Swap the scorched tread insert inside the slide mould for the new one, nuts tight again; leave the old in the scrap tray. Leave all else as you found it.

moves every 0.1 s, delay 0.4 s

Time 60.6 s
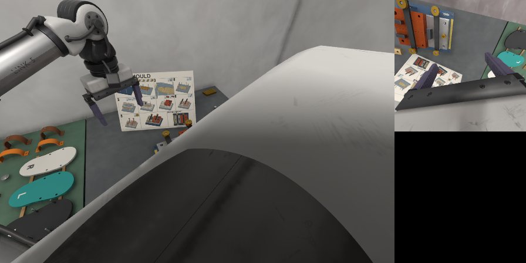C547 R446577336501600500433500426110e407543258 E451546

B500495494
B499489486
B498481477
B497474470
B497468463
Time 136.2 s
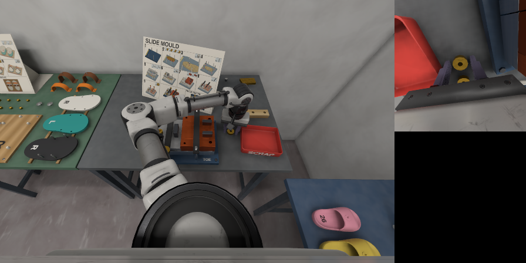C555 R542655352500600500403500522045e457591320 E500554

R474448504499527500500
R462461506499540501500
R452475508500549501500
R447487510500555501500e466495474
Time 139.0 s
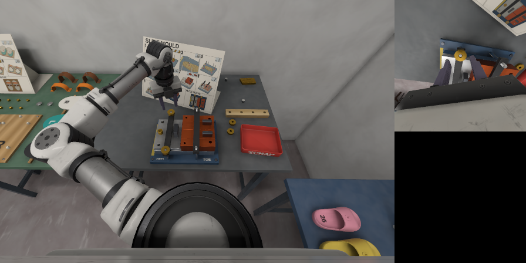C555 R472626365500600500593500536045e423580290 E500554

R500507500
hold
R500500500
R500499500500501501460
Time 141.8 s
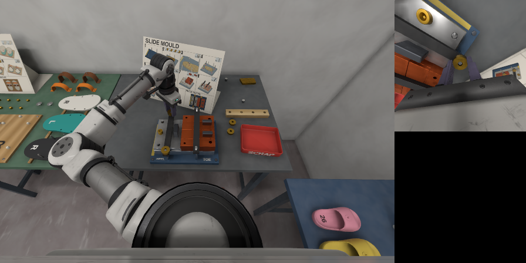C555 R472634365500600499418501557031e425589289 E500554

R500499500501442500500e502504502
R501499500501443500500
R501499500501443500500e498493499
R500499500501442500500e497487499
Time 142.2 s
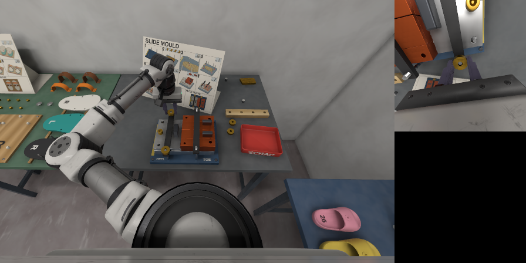C555 R472634365500600500403500477031e424589289 E500554

R500499500501442500500
R500499500501442500500e500504499
R501499500501443500500
R501499500502443500500e501505500
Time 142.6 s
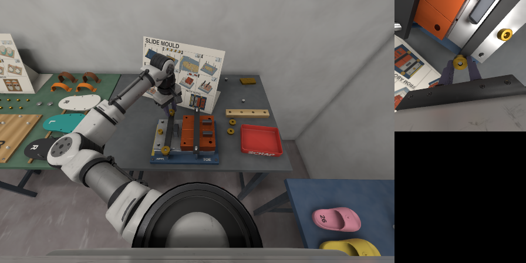C555 R472634365500600499451499413031e424587289 E500554

R501499500502446500512
R500499500502465500500
R500499500501486500500
hold
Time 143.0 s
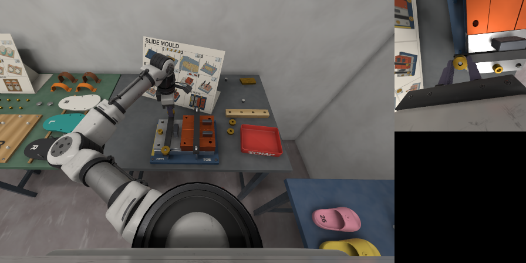C555 R472634365500600499530499405031e425589290 E500554

hold
hold
R500500500500504500500
R500500500500524500500
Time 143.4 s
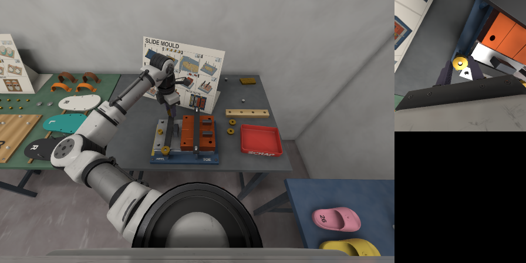C555 R472634365500600499558499419043e425591290 E500554

R500500500500545500500e498493499
R500500500500556500500
R500500500500559501500e499491501
R500500500499559501500
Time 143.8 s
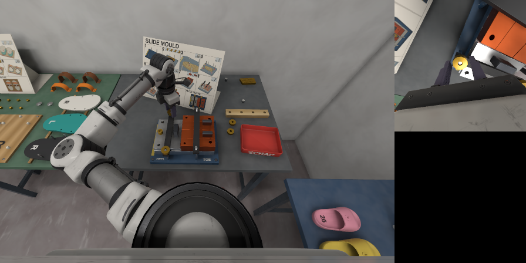C555 R472634365500600500547500412043e425590289 E500554

R500500500499559500500e498492499
R500501500499559500500
R500500500500559500500e499493500
R500500500500559500500
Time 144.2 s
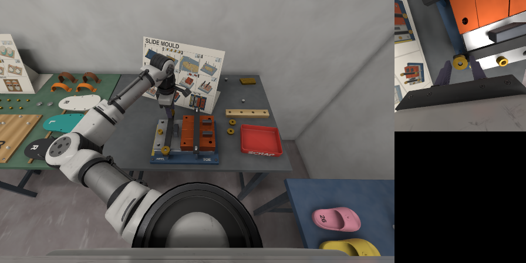C555 R472634365499600500467500405043e424587289 E500554

R500500500500559501500
R500500500499558501500e500495501
R500500500499558501500
R500500500499559500500e499492500
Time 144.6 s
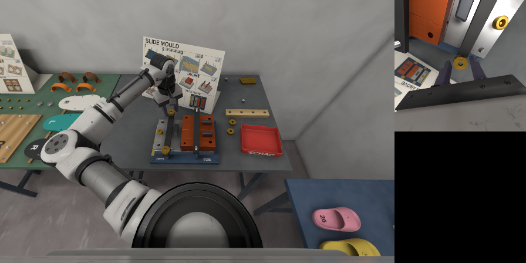C555 R472634365500600500407500462043e424585289 E500554

R500500500499559500500
R499500500500559500500
R500500500500559500500e499495499
R500500500500559500500
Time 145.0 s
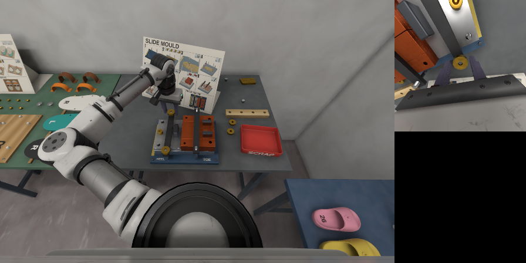C555 R473634365500600500410500544043e423583289 E500554

R500500500499559501500
R500500500499559501500e499497499
R500500500500559500500
R500500500500558500500e499495499
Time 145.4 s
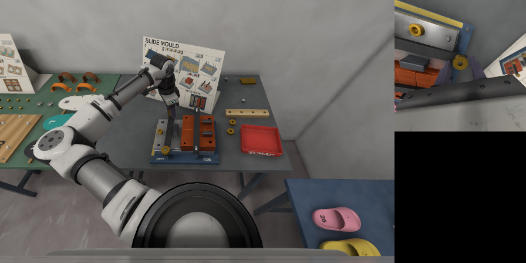C555 R472634365500600500473500596043e423581289 E500554

R500500500499558500500
R500500500499559501500
R500500500500559500500e500497500
R500500500500559500500
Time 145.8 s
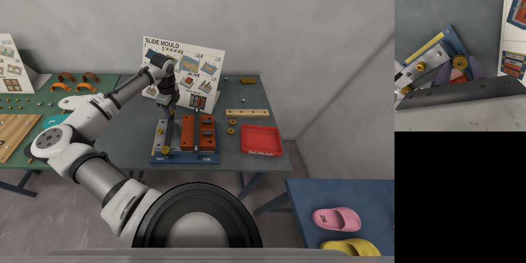C555 R473634365500600500554500584043e423579289 E500554

R500500500500555500460
R500501500499536500460
R500500500500514500460
R500500500500502500460
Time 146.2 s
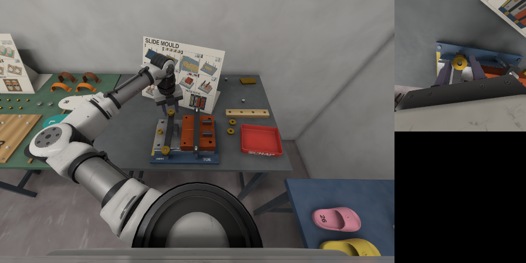C555 R472634365500600500599500515043e423579289 E500554

hold
hold
hold
hold
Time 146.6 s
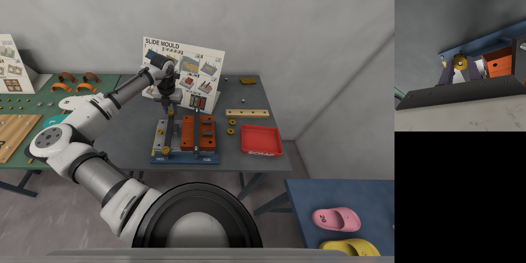C555 R472634365500600500599500483031e423579289 E500554

R500499500500476500500e500498500
R500499500500453500500
R500499500501442500500e500501500
R500499500501442500500e500501500
R501499500501441500500e500501500
R501499500501441500500
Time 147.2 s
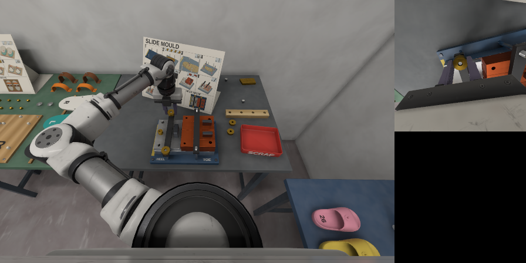C555 R472635365500600500599500516031e423580289 E500554

R501499500501441500500e500502500
R500499500502441500500
R500499500502441500500e500501500
R501499500502441500500
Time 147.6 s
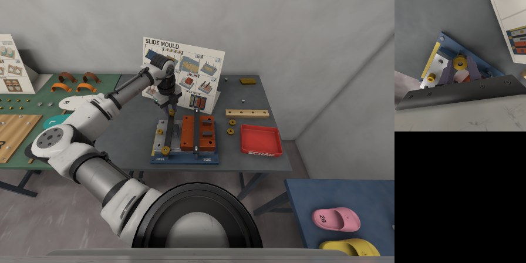C555 R472634365500600499554501584031e423580289 E500554

R501499500502441500500e499502498
R501499500502441500500
R501499500502441500500e499503498
R500499500502441500500
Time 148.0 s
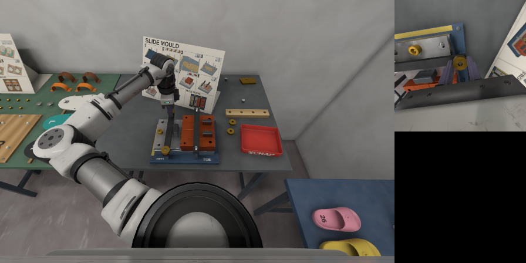C555 R472634365500600499473501596031e423581289 E500554

R500499500501441500500e499503498
R500499500501441500500
R501499500501441500500e500504499
R501499500501441500500
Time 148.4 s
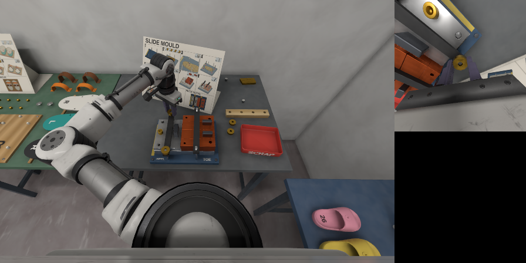C555 R472634365500600499410500543031e423582289 E500554

R500499500501441500500e500504499
R500499500501441500500
R500498500501441500500e501503501
R500498500501441500500
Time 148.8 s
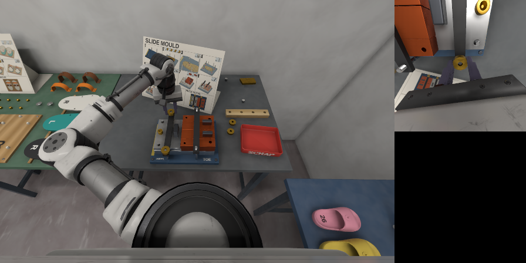C555 R472634365500600499408500461031e424585289 E500554

R500498500502441501500e500504499
R500498500502441501500
R500498500501441500500e501505500
R500498500501445500512
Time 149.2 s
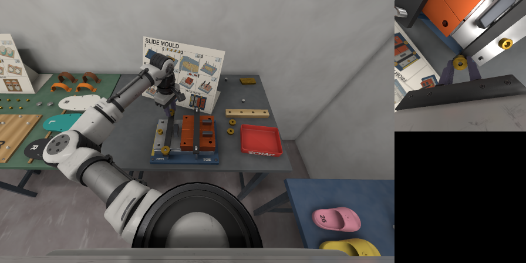C555 R472634365500600499468499405031e424587289 E500554

R500498500501465500500
R500498500501486500500
hold
R501501500501504500500
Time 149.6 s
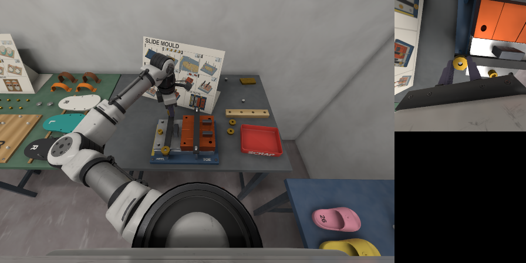C555 R472634365500600499548499412031e425589290 E500554

R501501500500524500500e499495500
R500501500500545500500
R499500500499557500500e498492499
R500500500499559500500
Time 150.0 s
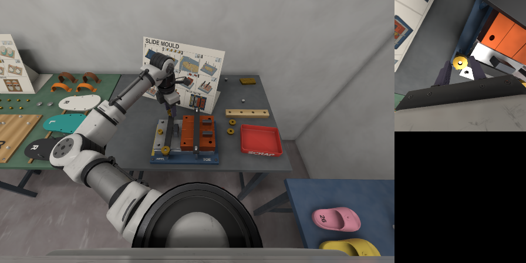C555 R472633365500600500558500419043e425590290 E500554

R500500500500559501500e498492499
R500500500500559500500
R500500500499559500500e499494500
R500500500499559500500
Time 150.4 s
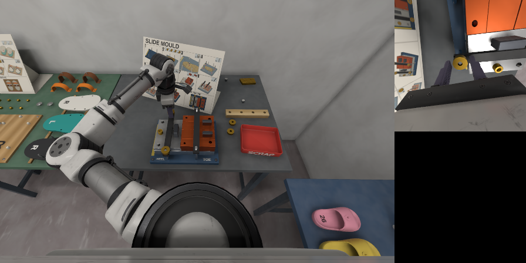C555 R472634365500600500488500401043e424587289 E500554

R500500500500559501500e499493500
R500500500500558501500
R500500500499558501500e500494501
R500500500499559500500
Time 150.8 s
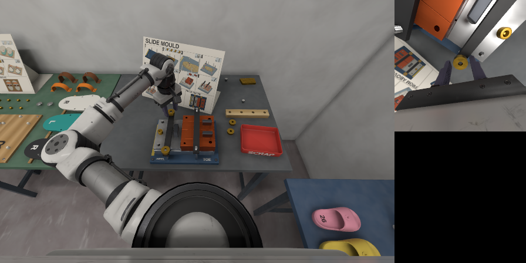C555 R473634365500600500417500444043e424585289 E500554

R500500500499559500500e500494501
R500500500500559500500
R500500500500559500500e499496499
R500500500500559500500
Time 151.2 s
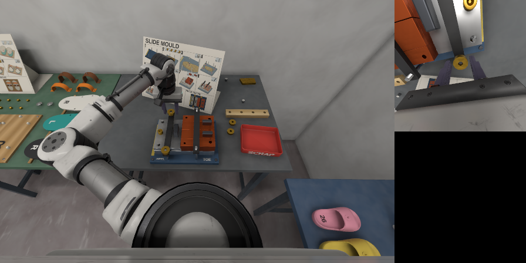C555 R473634365500600500403500524043e424583289 E500554

R499500500499559501500e500494501
R500500500499559501500
R500500500500559500500e499495499
R500500500500558500500
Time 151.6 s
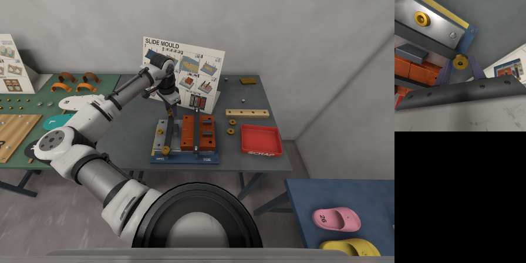C555 R473634365500600500454500589043e423582289 E500554

R499500500500558500500
R500500500499559501500e500498500
R500500500499559501500
R500500500500559500500e499495499
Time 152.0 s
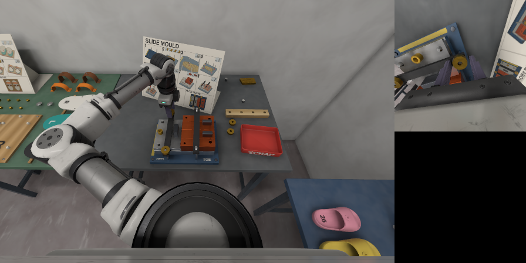C555 R472634365500600500526500597043e423580289 E500554

R500501500500559500500
R500500500500555500460
R501500500499535500460
R500500500499514500460
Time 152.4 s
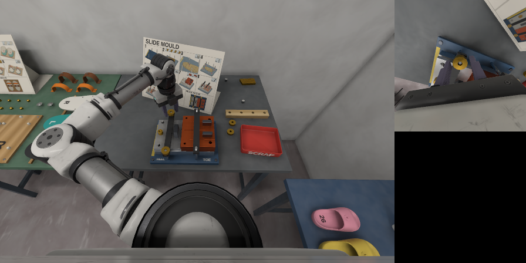C555 R473634365500600500593500535043e423579289 E500554

hold
R500500500500500500463
hold
hold
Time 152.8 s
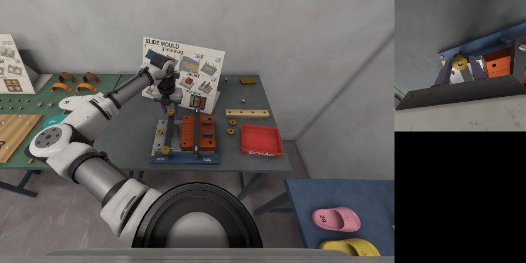C555 R473634365500600500599500484037e423579289 E500554

hold
R500499500501476500500e499496499
R500499500501453500500
R500499500501442500500
R501499500501442500500e500501500
R501499500501441500500
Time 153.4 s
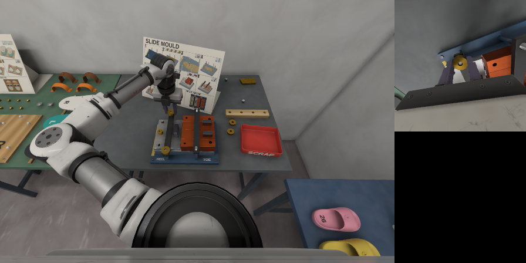C555 R472634365500600500599500486031e423579289 E500554

R501499500501441500500
R500499500501441500500e499503498
R501499500502441500500
R501499500502441500500e499502498
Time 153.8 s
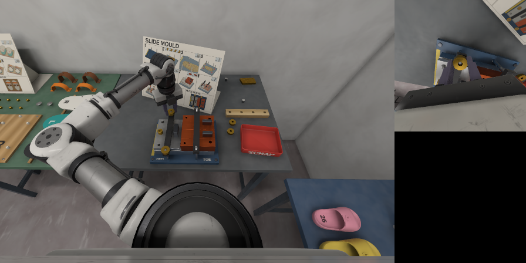C555 R472633365500600499578501563031e423579289 E500554

R501499500502441500500
R501499500502441500500e499502498
R501499500502441500500
R501499500502441500500e499502498
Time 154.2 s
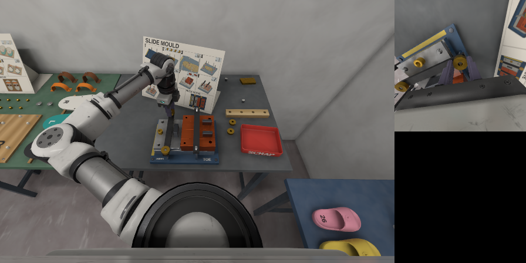C555 R472634365499600499504501600031e423580289 E500554

R500499500501441500500
R500499500501441500500e501503501
R501499500501441500500
R501499500501441500500e500502500
